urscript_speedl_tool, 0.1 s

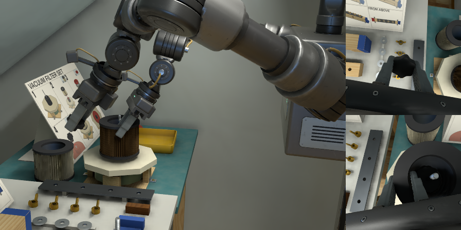R -137 404 1147, -56 82 -13, -23 0 97, 28. L -212 309 923, -53 84 11, 26 4 97, 35. Base. Camera 575, 1 29 96, 100 -4 0

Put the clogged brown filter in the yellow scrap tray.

speedl(in_tool([0.044, 0.004, -0.060, 0.00, 0.00, 0.00]), a=5) # right
rq_move(254) # right
speedl(in_tool([0.000, 0.000, 0.000, 0.00, 0.00, 0.00]), a=5) # left
rq_move(196) # left
set_base([0.000, 0.000, 0.00])
